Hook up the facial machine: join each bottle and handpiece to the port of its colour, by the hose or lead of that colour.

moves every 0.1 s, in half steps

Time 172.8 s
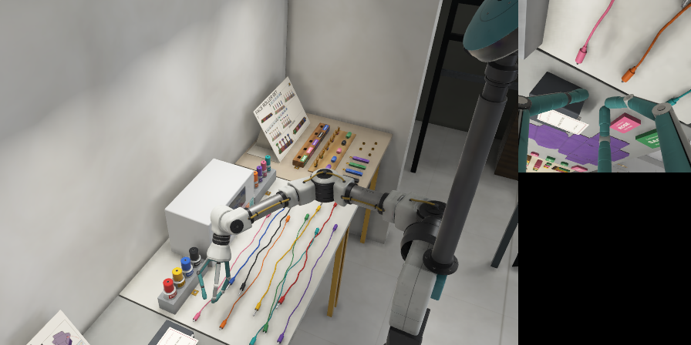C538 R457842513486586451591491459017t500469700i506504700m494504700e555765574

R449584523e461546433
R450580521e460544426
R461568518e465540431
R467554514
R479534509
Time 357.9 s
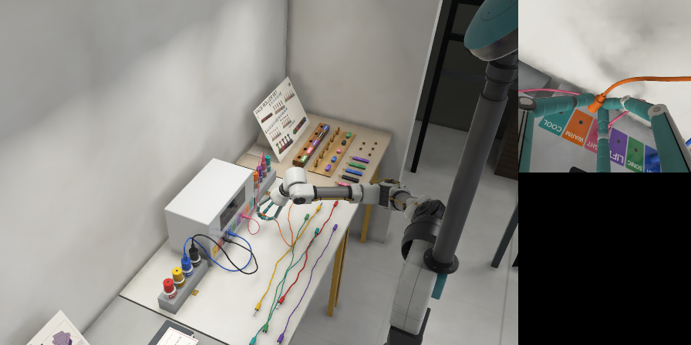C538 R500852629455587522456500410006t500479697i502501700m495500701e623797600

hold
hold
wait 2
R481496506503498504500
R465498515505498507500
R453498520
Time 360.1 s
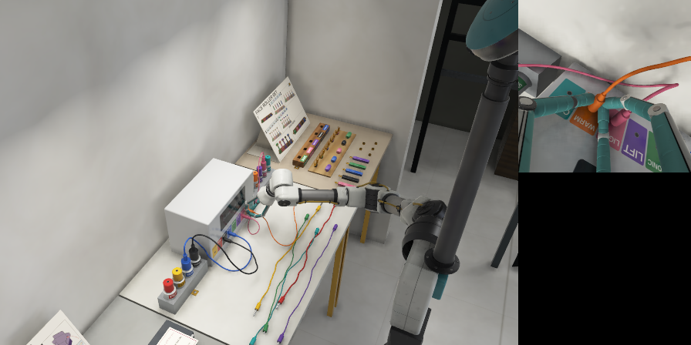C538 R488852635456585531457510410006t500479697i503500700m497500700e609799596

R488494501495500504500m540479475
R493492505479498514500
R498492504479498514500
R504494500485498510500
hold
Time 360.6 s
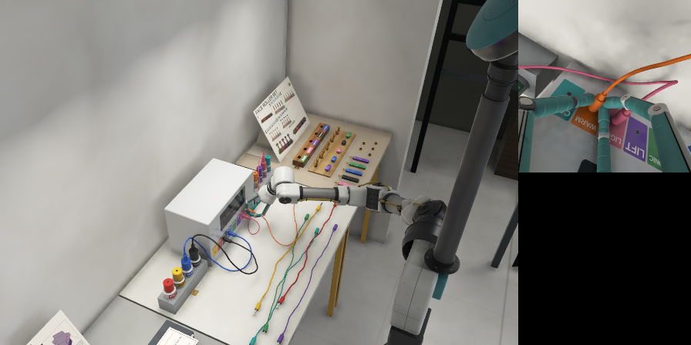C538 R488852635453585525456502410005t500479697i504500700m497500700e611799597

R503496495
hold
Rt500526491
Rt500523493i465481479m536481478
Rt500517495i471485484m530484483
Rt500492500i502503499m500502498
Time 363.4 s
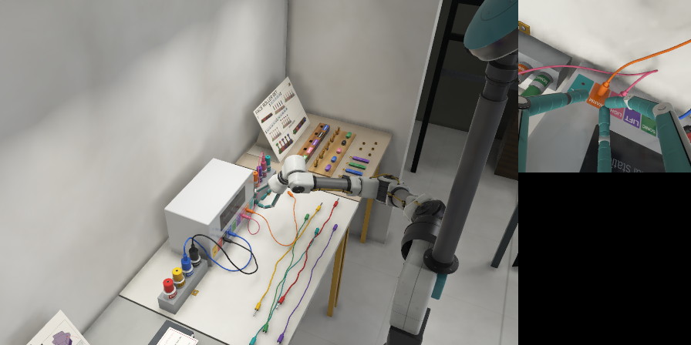C538 R499834632453584526451499413017t500469699i506503699m494503700e622792602

R590392531496524500500
R592422561495526502500
R589452587495526502500
R585478607496526503500
R580496618497524501500
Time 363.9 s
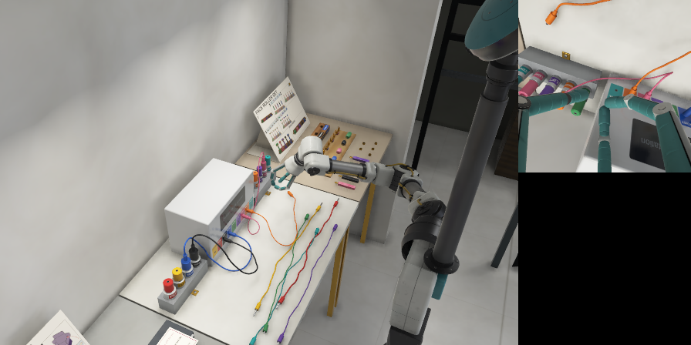C538 R517819645457585531437496422017t500469699i506503699m494503700e634784606

R578514621497526501500
R572530619497526501500
R564562605497526501500
R551588587497526501500
R537614563497526501500
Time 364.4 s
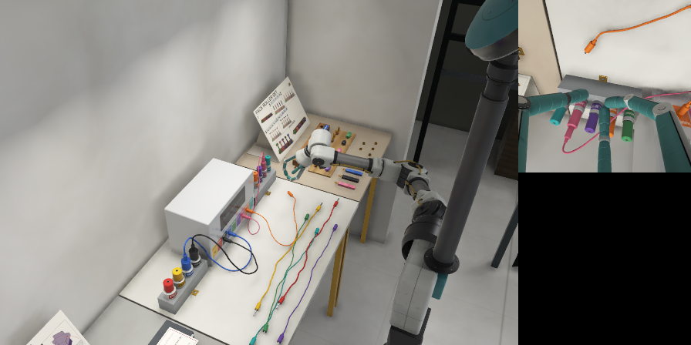C538 R530828668462585535425493435017t500469699i506503699m494503700e641782606

R523628542497526501500
R515626526497522501500
R511614517499520502500
R509594512499516502500
R507574508500512500500
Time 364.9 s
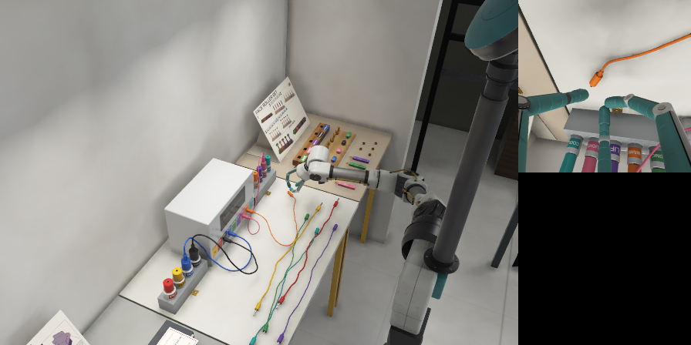C538 R534852675467586539416491447017t500469699i506503699m494503700e639790603

R504546505500508500500
hold
hold
hold
hold
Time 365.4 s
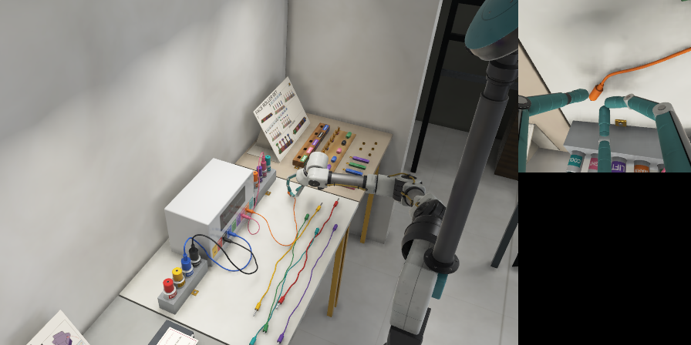C538 R535858676468586540414491450017t500469699i506503699m494503700e638793602

R495508504
R492520511
R486534517
R485538519
R488538514
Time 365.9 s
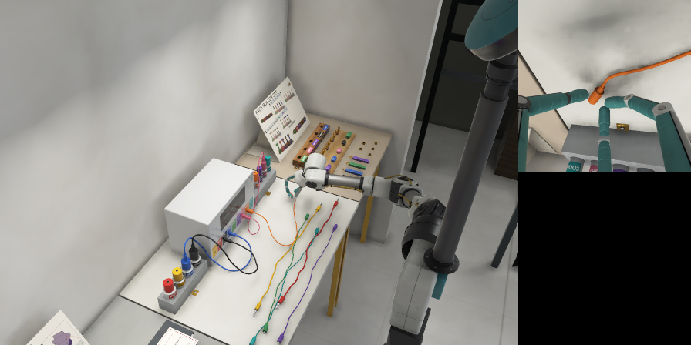C538 R533863679468586539414491450017t500469699i506503699m494503700e634795601

R493530508
R497518501
hold
R502504496500502500500t500499501
hold
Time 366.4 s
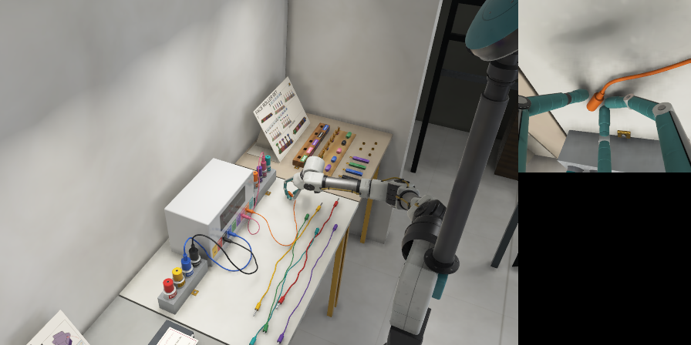C538 R532866680468586540414492450017t500469699i506503699m494503700e632797600

Rt500499502i499500500
Rt500498502
Rt500503500i498499500m503498500
Rt500507499i496498500m504498500
hold
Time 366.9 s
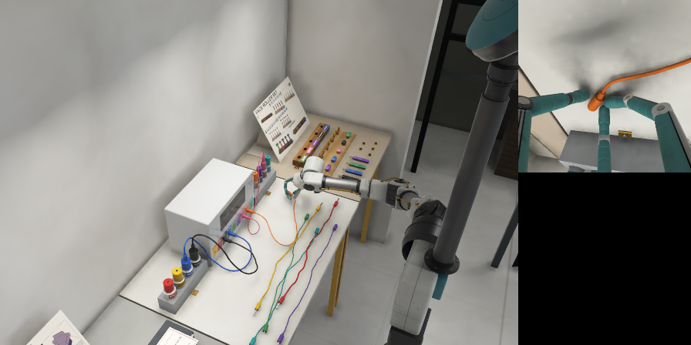C538 R532866680469586541413492451014t500472700i506502700m495502700e631797600

Rm503499499
Rt500505500
hold
Rt500504499i492496497m510496496
Rt500517494i476487488m525487487
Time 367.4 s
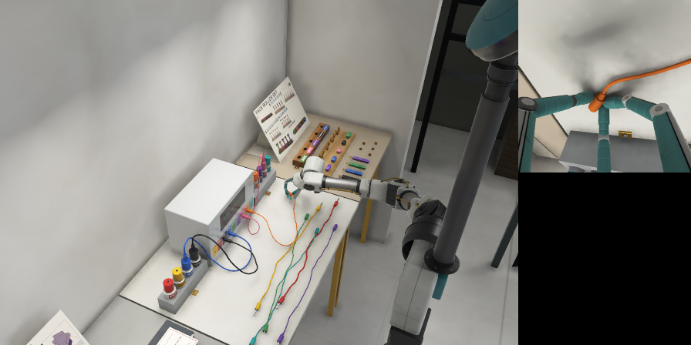C538 R532866680469586540413492451010t500477699i504502700m495502700e631797600

Rt500529489i463479477m539479476
Rt500532487i459477472m543477472
Ri459477473
R500498496
R500492496
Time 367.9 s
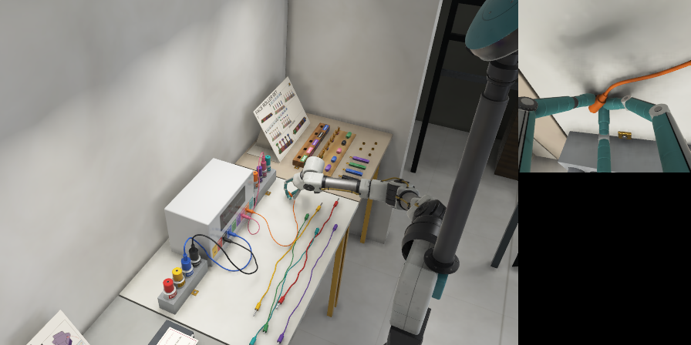C538 R532867680469586540414492451005t500480697i503502699m496501700e631797600

R500486496499500502500
R502476496495506504500t500526490i463478476m539478475
R504466497490512510500t500519494i470483483m532483482
R504458497483520514500
R503452499479526518500
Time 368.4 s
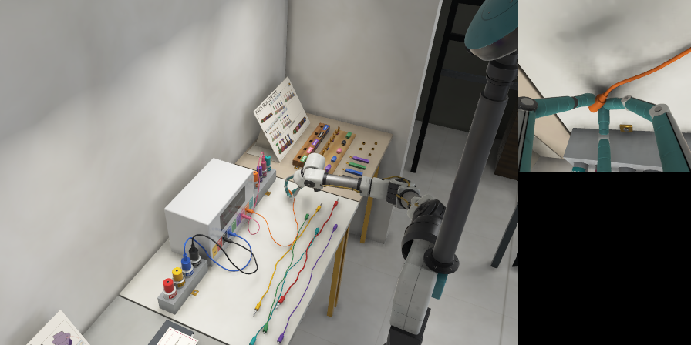C538 R532863680467587538412486456006t500480697i503502699m496501700e632796601

R501446498475530521500e501482510
R503442499473534524500
R503438499471536525500
R504438500471536525500
R503438499471536525500
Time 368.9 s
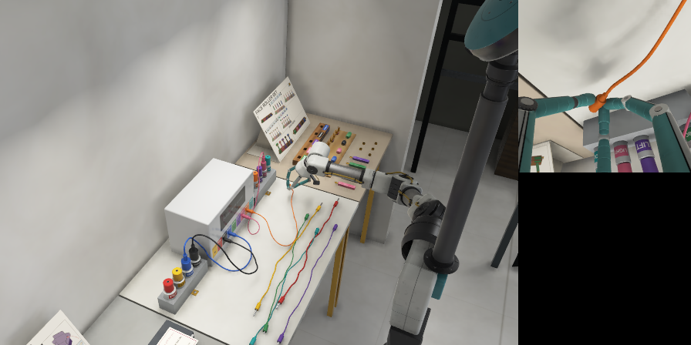C538 R532852680461587530408466481006t500480697i503502699m496501700e634793602

R504440497471534525500
R504440497472536523500
R505440498473536524500
R503440499473536524500
R503442499472536526500
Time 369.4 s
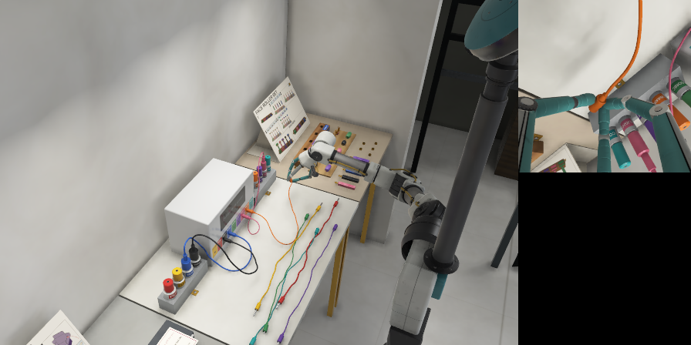C538 R532841680453585524414450511006t500480697i503502699m496501700e636791603

R499442497471534525500
R496446495471534525500
R491446495471536525500
R489450494472536526500
R485452494472536526500
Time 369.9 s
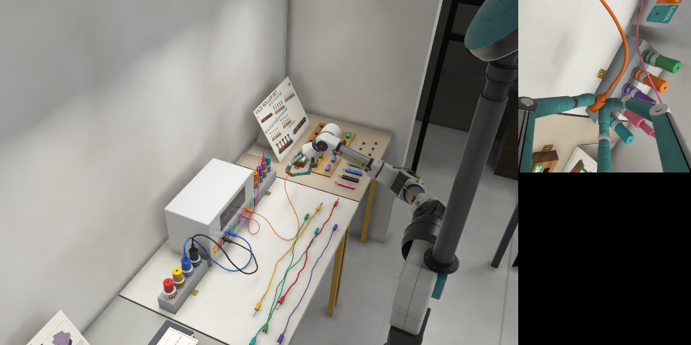C538 R530831680444581520430442541006t500480697i503502699m496501700e637790603

R480454494472536526500
R476456494471536525500
R474458493471536525500
R470460493471536525500
R468462492472536526500
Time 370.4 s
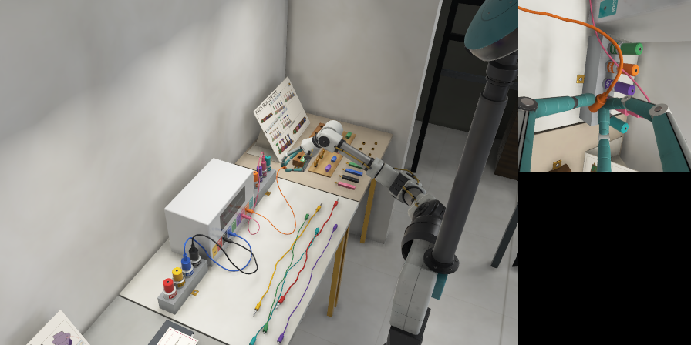C538 R525822679436574519454442568006t500480697i503502699m496501700e636792603

R462464491472536526500
R457466491473536524500
R453468490473536524500
R450470491472536526500
R449474493472536526500
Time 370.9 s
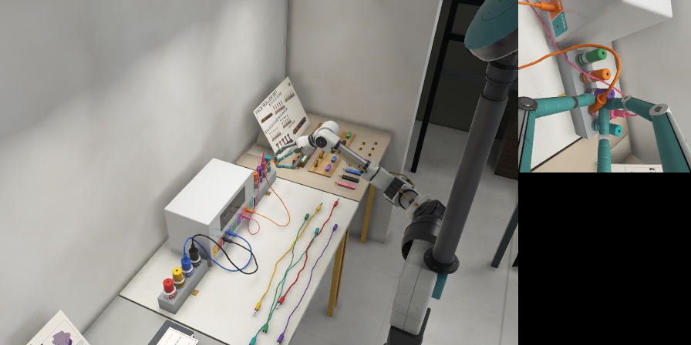C538 R516816678429567523482452586006t500480697i503502699m496501700e631796601

R449478493472536526500
R452482497472536526500
R454486498472536526500
R456492501472536526500
R456498501472536526500
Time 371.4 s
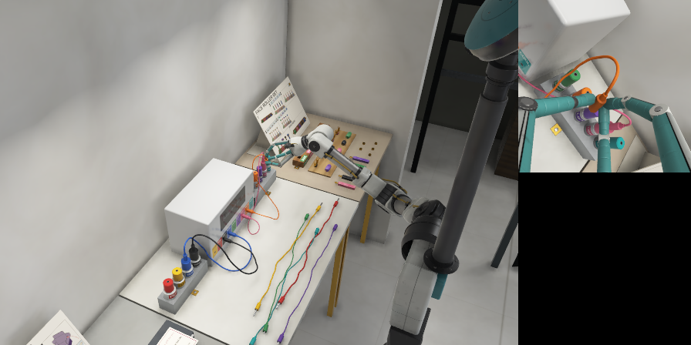C538 R506812679424559529512469594006t500480697i503502699m496501700e623802597

R459504505472536526500
R460508506473534524500
R464510508474532522500
R468512508478528520500
R473512508482524517500
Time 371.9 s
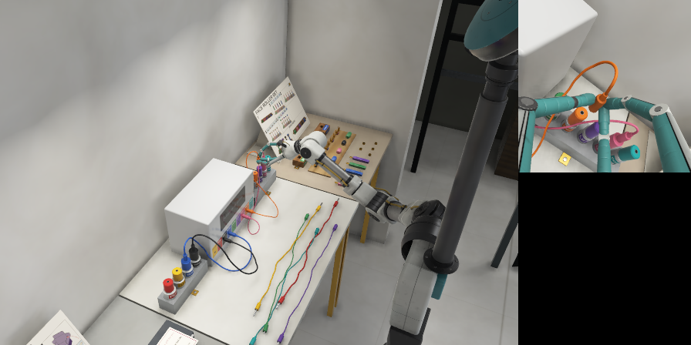C538 R498814681423552536536491593006t500480697i503502699m496501700e613807592

R479510505486520513500
R487506502
hold
hold
hold
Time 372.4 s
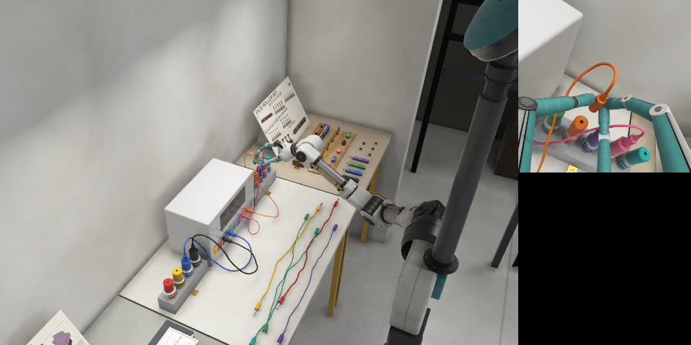C538 R495816683423550539545499589006t500480697i503502699m496501700e610809590

R499518497501500498500e502496501
R497538496503500495500e501502498
R497550496
R497548496
R500536496
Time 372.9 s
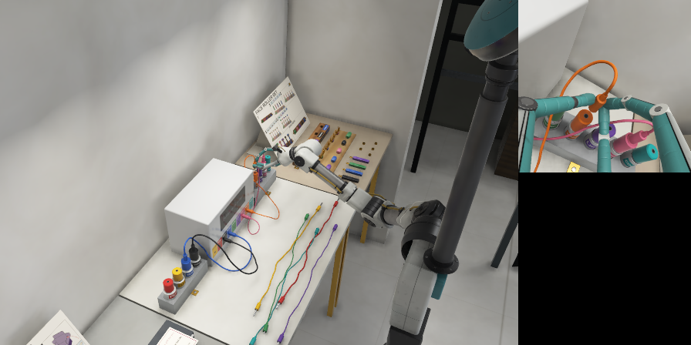C538 R494823683424552540545497589006t500480697i503502699m496501700e610811589

R500524496
R502516496
R502512496502502501500
R500512496502510501500
R501512494500518500500
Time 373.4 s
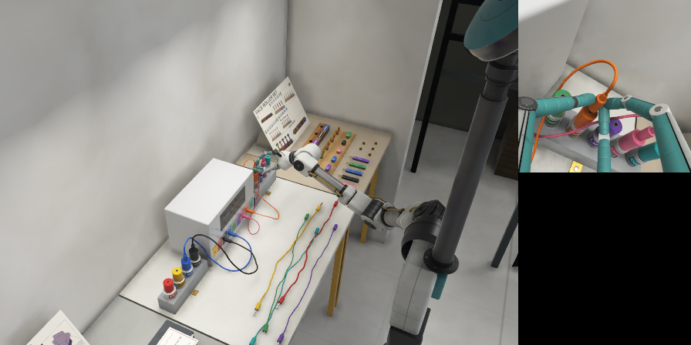C538 R494827683424551541546497589006t500480697i503502699m496501700e610813587

R499514493500522500500t500522493i468482481m533482481
R499516493498522499500t500525491i464479478m537479477
R500516496499516497500t500528490i460477475m540477474
R500516496t500530488i459477472m542476472
hold
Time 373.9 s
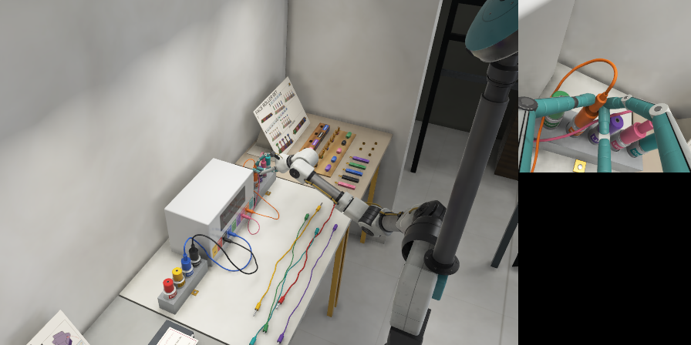C538 R495827683430551550556497583005t500480697i504501700m497501699e607816583

Rt500529489
hold
hold
R502516501499490497500
R501520503499480497500
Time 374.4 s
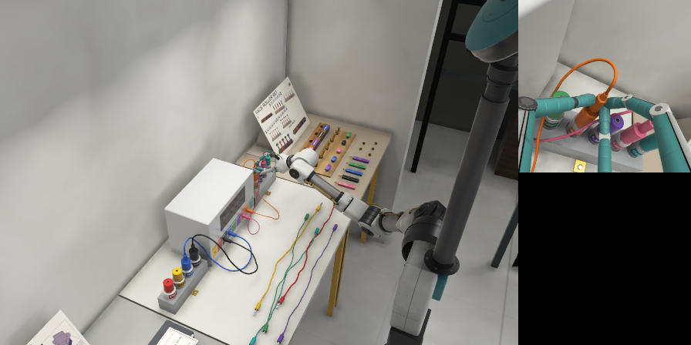C538 R495828683429551549555497584005t500481697i504502700m498501699e607816583

R503524506499468497500
R504526509499462497500
R502526508499464497500
R502526508499472497500
R502528501497494496500i456477472e508488511
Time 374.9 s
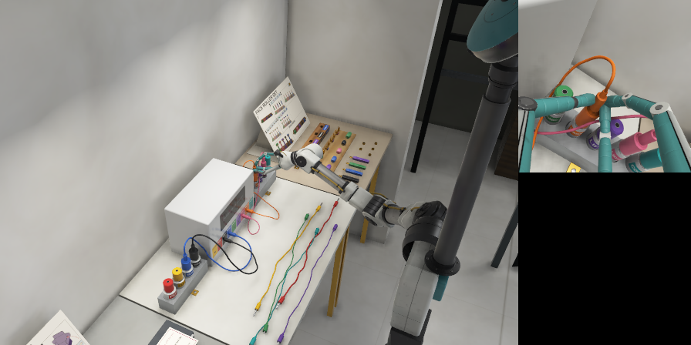C538 R494828683420550533536497593005t500480697i506501700m500501699e611809590

R502528496497518496500m539477473
R501528489498536495500t500530489
R499526488500542496500
R499508493499520497500
R501498498499494497500
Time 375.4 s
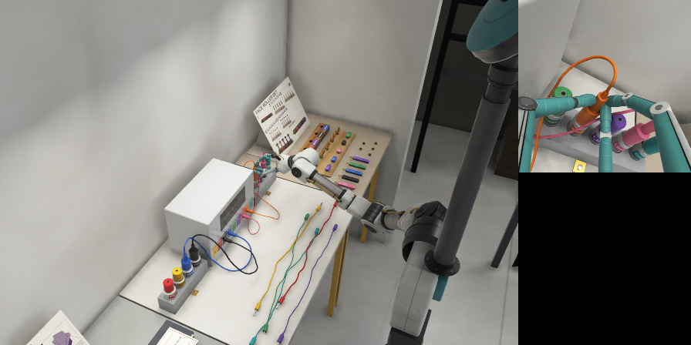C538 R495829683427551545551497586005t500481697i507501700m500501699e609814586

R503496504499482497500
R504496502
hold
hold
hold
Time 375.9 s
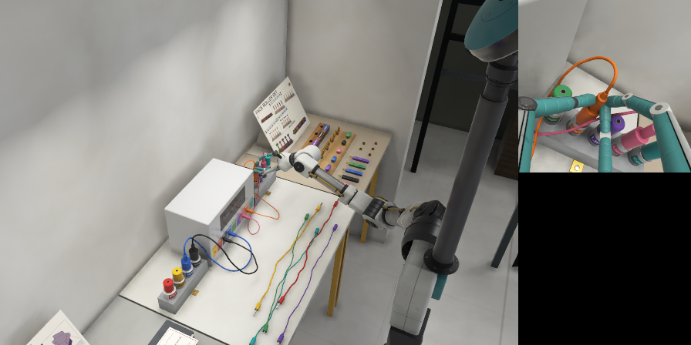C538 R495829683424552540545497589005t500481697i506501700m500501699e611812589

hold
Rt500487500i500502499m495502500
hold
Rt500487500
Rt500492501
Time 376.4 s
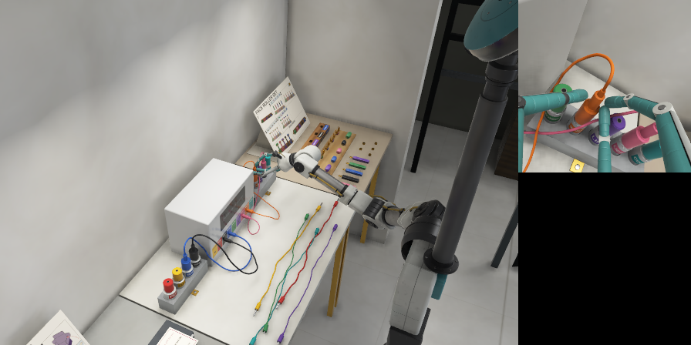C538 R495830683424552540545497589018t500467697i506503699m494503699e612812589

Rt500498502
Rt500501502
hold
Rt500501501
hold
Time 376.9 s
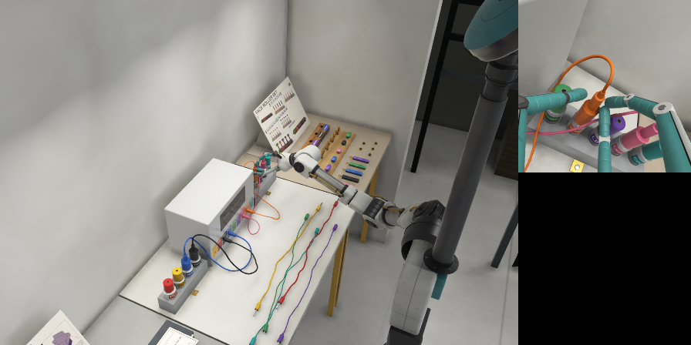C538 R495829683424552540545497589019t500467699i506503699m494503699e612812589

hold
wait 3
R524488486
R548480474503500499500
R581468460506496497500
R597462450511488492500e616506508
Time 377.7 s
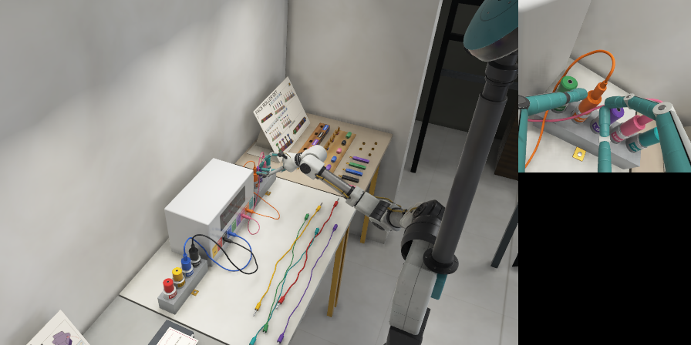C538 R502827680424552540544495590019t500467699i506503699m494503699e618814588

R596460448526468478500
R583462443541448461500
R562464427554430450500
R542468405561422446500
R523470385562416449500
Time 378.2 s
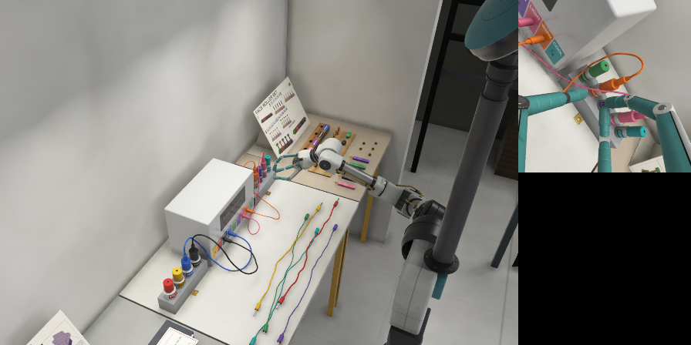C538 R516821666427561529503459591019t500467699i506503699m494503699e641805595

R508474371560414453500
R500476366558412456500
R495478366557408458500
R496478368555406461500
R495478370553402465500
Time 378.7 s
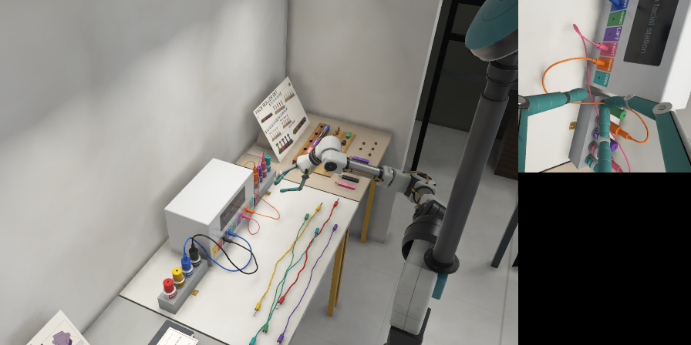C538 R517817639434574514441437551019t500467699i506503699m494503699e649791601

R495480370551400468500
R492484371551398473500
R490490372549396476500
R484498373545394479500
R482508374543392484500
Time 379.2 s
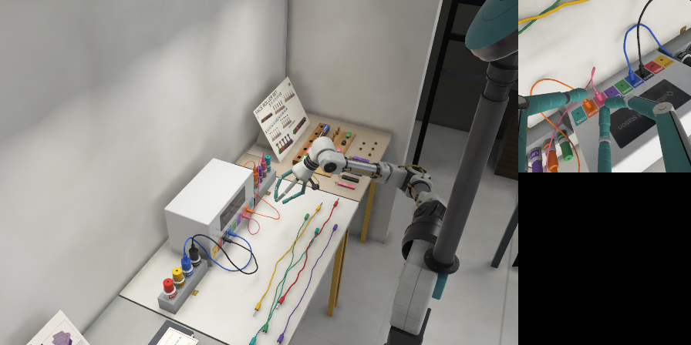C538 R516816613444583497419445478019t500467699i506503699m494503699e644785605

R477516374541390488500
R476522376536390492500
R474526375535388494500
R473528377532388499500
R473530377529386504500
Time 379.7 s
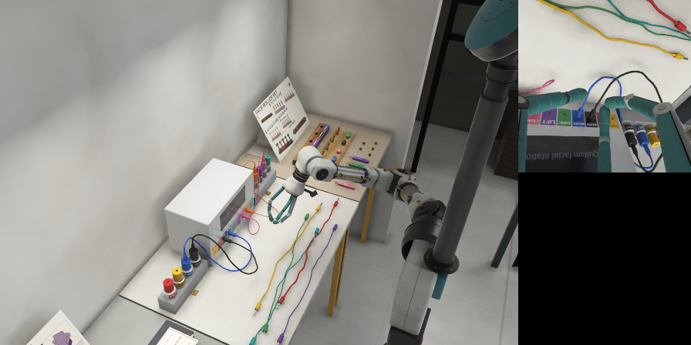C538 R511822588457588481459462417019t500467699i506503699m494503699e630788604

R472530378526386507500
R473530377522386510500
R472530376520386513500
R472530376516386517500
R472532376514386521500
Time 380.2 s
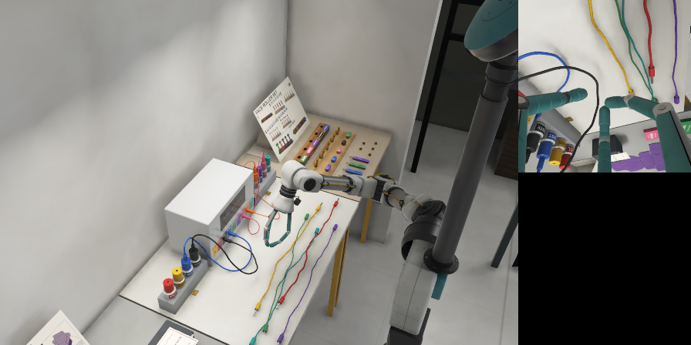C538 R507828563471589465533475409019t500467699i506503699m494503699e615792601

R472534378509386525500
R475538382505386528500
R477546387503392529500
R480566394500412525500
R483584405501436519500
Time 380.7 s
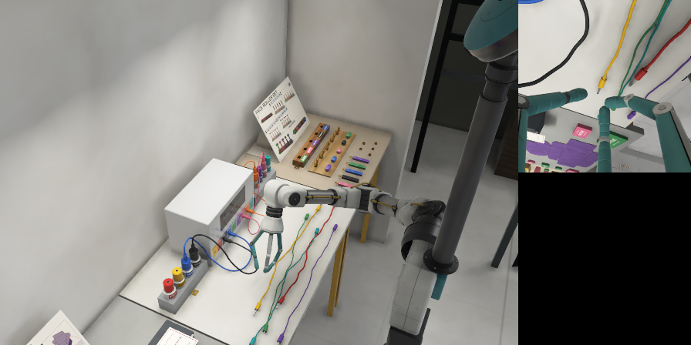C538 R503838540486587452588488454019t500467699i506503699m494503699e600798594

R488596421501464512500
R493600437
R497590455501494503500
R501574469
R502546480
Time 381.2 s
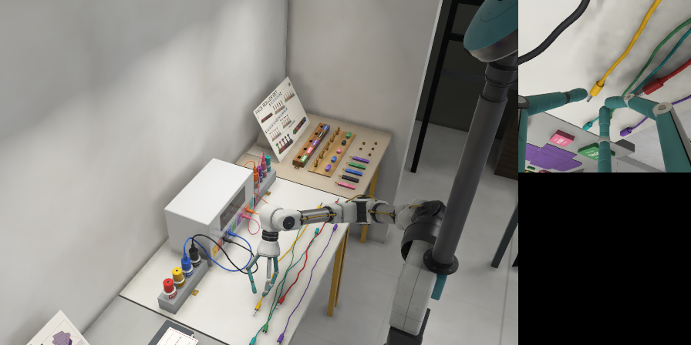C538 R501856530489586451593491464019t500467699i506503699m494503699e597807588

hold
hold
hold
hold
hold
R497510489500502500500
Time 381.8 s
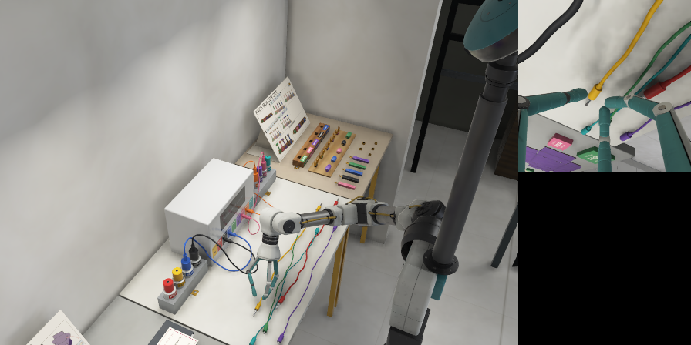C538 R501858529489586451593492464019t500467699i506503699m494503699e598808587

R494524481
R491536475500504500500
R491540475
R494538478
R496532486
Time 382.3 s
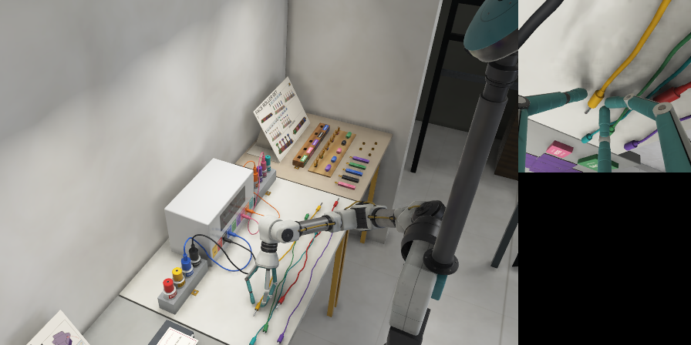C538 R500865525488586451592491463019t500467699i506503699m494503699e597811584

hold
R500510496
Rt500498501
Rt500497501i499500500
Rt500495502
Rt500494502
